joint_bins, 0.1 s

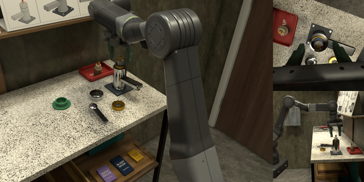R joints -7 37 54 -10 83 59, 674 -23 969, 13 -15 -98, -78 -63 0, 64. Torso joints 281. Base. Camera -210 382 1471, 72 -40 -56, -44 -90 8

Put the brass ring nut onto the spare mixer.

129 124 128 133 129 102 149 128 128 128 128
